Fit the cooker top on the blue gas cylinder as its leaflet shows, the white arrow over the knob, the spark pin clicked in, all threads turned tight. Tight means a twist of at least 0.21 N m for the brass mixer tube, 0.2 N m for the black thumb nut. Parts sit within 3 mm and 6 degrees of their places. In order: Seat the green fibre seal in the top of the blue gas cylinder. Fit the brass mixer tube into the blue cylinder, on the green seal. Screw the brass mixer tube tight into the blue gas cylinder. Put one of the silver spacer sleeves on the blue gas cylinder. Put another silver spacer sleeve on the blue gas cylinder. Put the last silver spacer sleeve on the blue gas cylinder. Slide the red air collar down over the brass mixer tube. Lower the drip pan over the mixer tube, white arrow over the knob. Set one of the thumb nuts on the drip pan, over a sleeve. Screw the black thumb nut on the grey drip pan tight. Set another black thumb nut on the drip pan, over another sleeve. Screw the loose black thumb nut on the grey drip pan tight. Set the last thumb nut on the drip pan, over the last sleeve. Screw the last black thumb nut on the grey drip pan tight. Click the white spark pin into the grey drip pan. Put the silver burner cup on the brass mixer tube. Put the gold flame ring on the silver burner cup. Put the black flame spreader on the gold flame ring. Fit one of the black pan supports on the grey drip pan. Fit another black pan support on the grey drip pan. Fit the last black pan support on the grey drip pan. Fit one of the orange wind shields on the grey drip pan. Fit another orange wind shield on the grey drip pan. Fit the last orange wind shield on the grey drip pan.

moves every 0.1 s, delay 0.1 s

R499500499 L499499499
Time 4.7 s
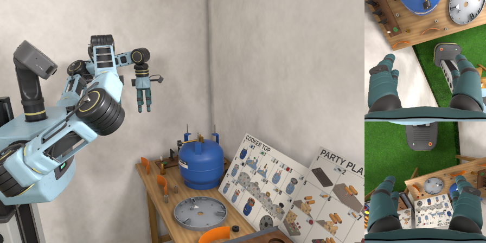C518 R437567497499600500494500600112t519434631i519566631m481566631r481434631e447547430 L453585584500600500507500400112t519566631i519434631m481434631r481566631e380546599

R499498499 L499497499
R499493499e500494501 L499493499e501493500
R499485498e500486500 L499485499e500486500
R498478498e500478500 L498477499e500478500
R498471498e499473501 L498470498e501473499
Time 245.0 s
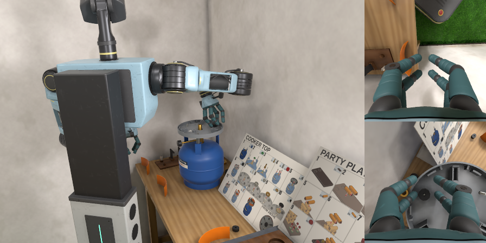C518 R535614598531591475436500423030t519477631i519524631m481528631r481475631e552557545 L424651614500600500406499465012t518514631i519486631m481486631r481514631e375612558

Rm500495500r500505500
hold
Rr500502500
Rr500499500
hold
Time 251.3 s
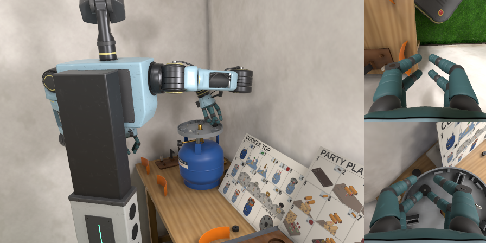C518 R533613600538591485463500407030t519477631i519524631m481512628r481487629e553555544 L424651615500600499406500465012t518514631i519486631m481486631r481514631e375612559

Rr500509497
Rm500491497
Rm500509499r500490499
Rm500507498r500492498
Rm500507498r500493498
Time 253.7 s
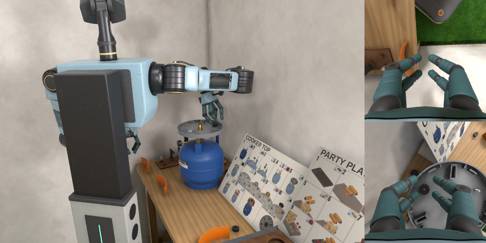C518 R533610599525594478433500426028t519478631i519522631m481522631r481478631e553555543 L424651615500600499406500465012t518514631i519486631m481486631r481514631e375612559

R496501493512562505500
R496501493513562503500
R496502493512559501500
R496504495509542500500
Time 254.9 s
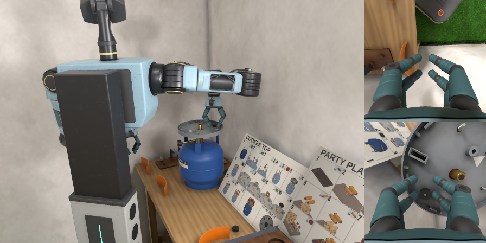C518 R531615596497599488403500523028t519478631i519522631m481522631r481478631e557555531 L424651615500600499406499465012t518514631i519486631m481486631r481514631e375612559

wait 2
Rm500489500r500511500
Rm500482494r500518494
Rm500482494r500513496
Rm500482493r500513498
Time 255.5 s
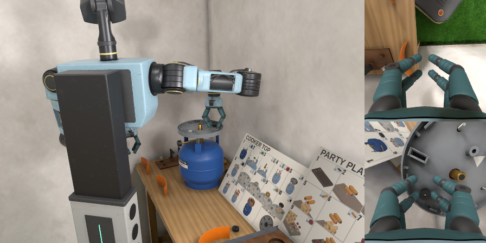C518 R531615597497599488403500523028t519478631i519522631m481518631r481481631e557555531 L424651615500600499406499465012t518514631i519486631m481486631r481514631e375612559

Rr500518493
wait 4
R497500499500510500500
R496500500500519500500
R495499501500527500500
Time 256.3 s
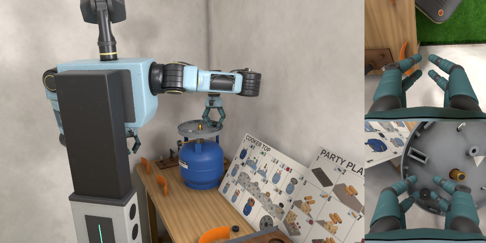C518 R531615597496599488404500528028t519478631i519522631m481518631r481482631e557555531 L424651615500600499406499465012t518514631i519486631m481486631r481514631e375612559

R495499501500528500500
R496499501500521500500
hold
hold
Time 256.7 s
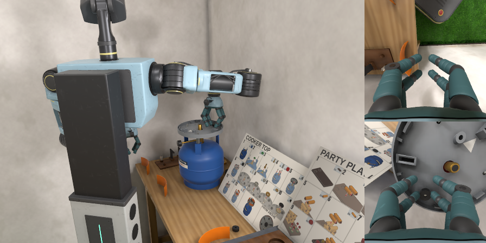C518 R530615597493599489414500552028t519478631i519522631m481518631r481482631e557555530 L424651615500600499406499465012t518514631i519486631m481486631r481514631e375612559

hold
hold
R497499500500512500500
R496499501500521500500
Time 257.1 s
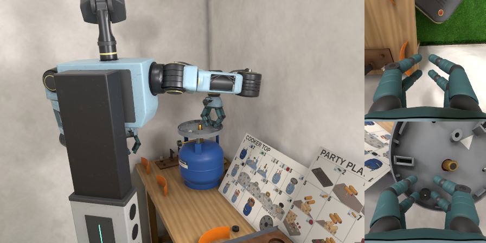C518 R530615597493599489416500555028t519478631i519522631m481518631r481482631e557555530 L424651615500600499406499465012t518514631i519486631m481486631r481514631e375612559

R496499501500520500500
hold
hold
R499500499501502500500
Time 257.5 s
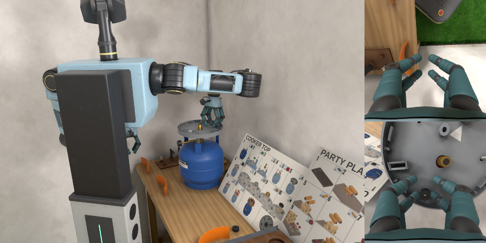C518 R529615598491599491428500569028t519478631i519522631m481518631r481481631e557555530 L424651615500600499406499465012t518514631i519486631m481486631r481514631e375612559

hold
hold
hold
R498499501500511500500
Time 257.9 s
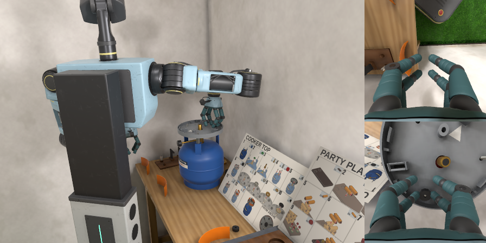C518 R529615597491599492428499570028t519478631i519522631m481518631r481481631e557555530 L424651614500600499406500465012t518514631i519486631m481486631r481514631e375612559

R498499502500520500500
R498499502500520500500
hold
hold
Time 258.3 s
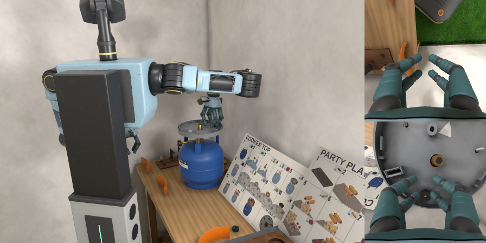C518 R528615598490599493442500581028t519478631i519522631m481518631r481482631e557555529 L424651614500600499406500465012t518514631i519486631m481486631r481514631e375612559

hold
hold
Rm500503500r500496500
Rm500511500r500489500
Rm500511499r500489499
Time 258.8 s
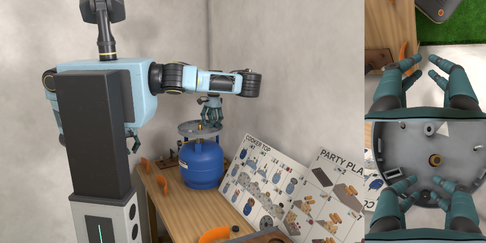C518 R528615598489599493443500582028t519478631i519522631m481519631r481481631e557555529 L424651614500600499406500465012t518514631i519486631m481486631r481514631e375612559

Rm500510499r500490499
Rm500502500r500499500
R498499499m500497500r500503500
hold
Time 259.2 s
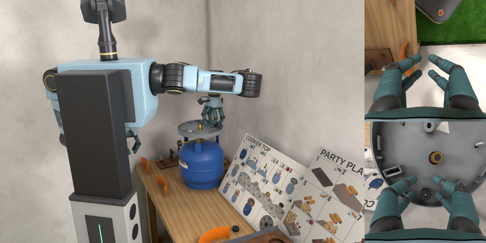C518 R529615598489599493443499582028t519478631i519522631m481528631r481472631e557555529 L425651615500600499406499465012t518514631i519486631m481486631r481514631e375612559

Rr500503500
Rm500498500
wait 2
R498491499t500498500i500502500 L488499499
R498485499 L475499498
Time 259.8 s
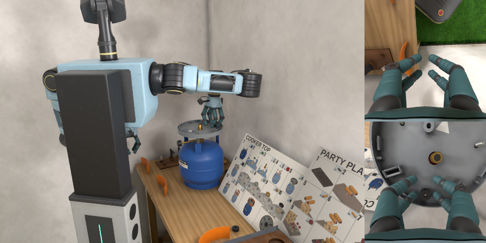C518 R528615598489599493443499582028t519478631i519522631m481524631r481475631e557555529 L424651615500600499406499465012t518514631i519486631m481486631r481514631e375612558

R499483499 L458498498
R499487499 L445498497
R499490499 L434498497
R498491499 L427498496
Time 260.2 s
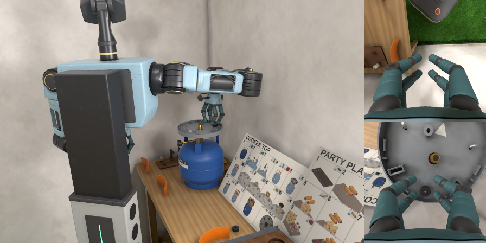C518 R528611598490599493443499582032t519476631i519524631m481524631r481475631e558554529 L414651614500600500406500465012t518514631i519486631m481486631r481514631e367612555

R498490499 L423497496
R499489499 L421497496e455485475
R499489499 L423497496e460483475
R499489500 L426497496e465482476
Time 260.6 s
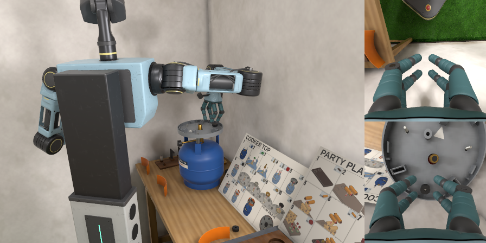C518 R528608598489599493443499582032t519476631i519524631m481524631r481475631e558553529 L389650612500600500406500465012t518514631i519486631m481486631r481514631e351608547

R499490500 L435499497
R500492500 L446500497
R500494499 L461504498
R500496499 L474507498
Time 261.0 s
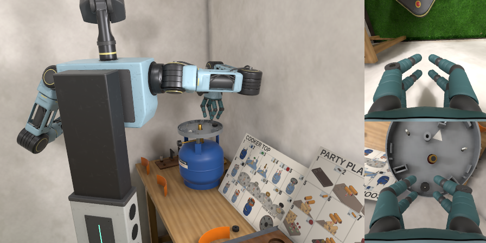C518 R528604598490599493443499582032t519476631i519524631m481524631r481475631e558553529 L365650610500600499406500465012t518514631i519486631m481486631r481514631e340602538

L486507498
L493504499
hold
R499499499
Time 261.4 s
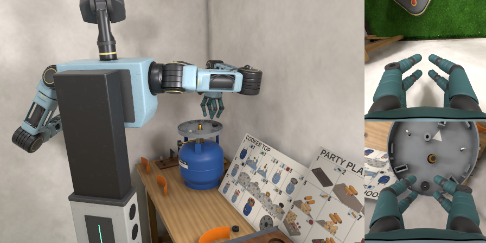C518 R528604598489599493443499582032t519476631i519524631m481524631r481475631e558552529 L360651610500600499406500465012t518514631i519486631m481486631r481514631e339601537

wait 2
B500500498
B500499490
B500498479
B499497468
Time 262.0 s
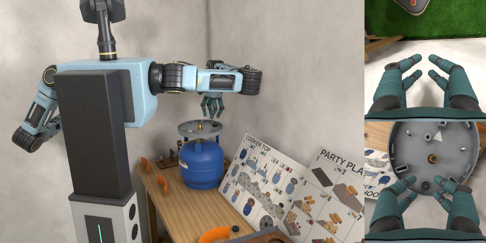C518 R529604597490599493444500583032t519476631i519524631m481524631r481475631e558552528 L361652610500600499406500466012t518514631i519486631m481486631r481514631e339601538

B499496457
B499494447
B499494439
B499493432
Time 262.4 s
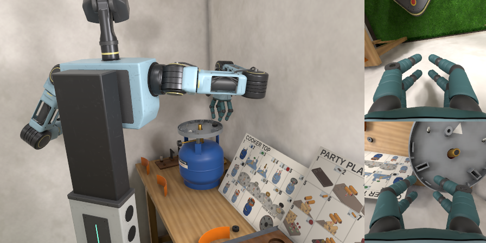C518 R541603582489599495456500590032t519476631i519524631m481524631r481475631e561552506 L377652618500600499402500479012t518514631i519486631m481486631r481514631e346601551

B498493426
B498492421
B498492417
B499492415
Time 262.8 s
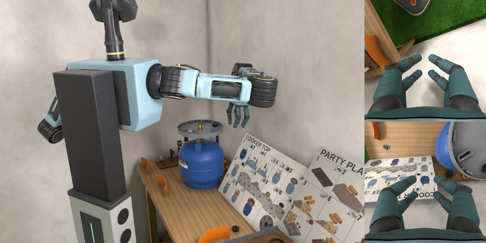C518 R556604555488599497476500597032t519476631i519524631m481524631r481475631e558552476 L403652625499600499400499501012t518514631i519486631m481486631r481514631e359601567

B498492416
B498492418
B498492421
B499492426
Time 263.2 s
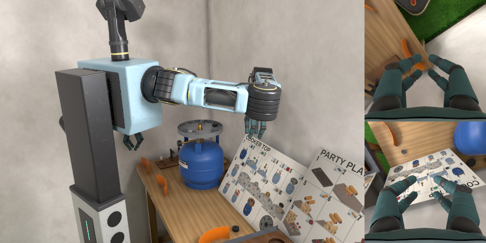C518 R565604522488599501500499600032t519476631i519524631m481524631r481475631e549552445 L433652627499600500403499525012t518514631i519486631m481486631r481514631e376601580

B499493432
B499494440
B499495448
B499496458
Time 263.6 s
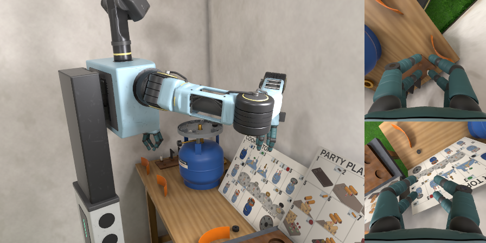C518 R567604498488599503517499599032t519476631i519524631m481524631r481475631e539552428 L454651623499600500409499541012t518514631i519486631m481486631r481514631e388601586

B499497468
L499500500 B499498479
hold
hold
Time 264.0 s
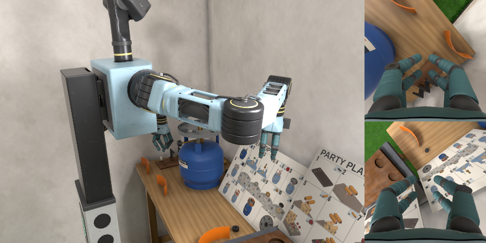C518 R565604483488599504526499596032t519476631i519524631m481524631r481475631e531552417 L466651619499600500413499549012t518514631i519486631m481486631r481514631e396601589

hold
hold
hold
hold
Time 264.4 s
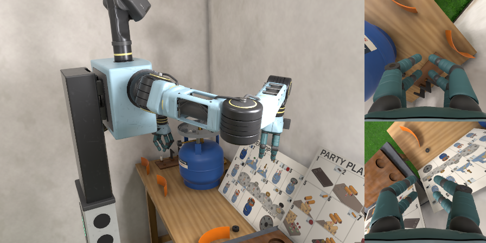C518 R565604484488599504527500596032t519476631i519524631m481524631r481475631e531552416 L466652619499600500413500550012t518514631i519486631m481486631r481514631e396601589

R498503500500492500500t500499500i500501500m500501501
R496507501500484500500
R494513503500473499500m500501500r500499500
R492517504500464499500
